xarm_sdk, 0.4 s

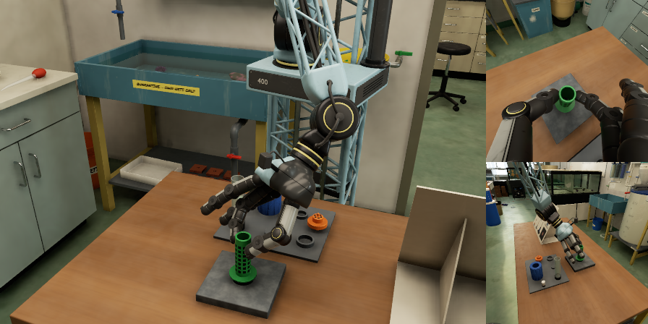R 743 264 967, 64 -27 -72, -36 -93 4, 25, tips 0 -25 176, 30 102 173, 0 23 178, -30 102 173. Camera 1315 644 1477, -74 -50 -45, -56 83 0
arm.set_servo_cartesian([742.8, 264.3, 967.5, 177.2, -44.3, -19.1])
arm.set_gripper_position(137)
arm.move_thumb(0.0, -25.1, 175.6)
arm.move_index(30.3, 101.6, 173.3)
arm.move_middle(0.0, 22.7, 177.8)
arm.move_ring(-30.3, 101.6, 173.2)

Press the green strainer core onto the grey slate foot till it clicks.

arm.set_servo_cartesian([742.1, 263.9, 973.5, 177.2, -44.2, -19.1])
arm.set_gripper_position(262)
arm.move_thumb(0.0, -38.5, 175.1)
arm.move_index(30.3, 115.1, 164.6)
arm.move_middle(0.0, 35.6, 177.8)
arm.move_ring(-30.3, 116.8, 163.4)
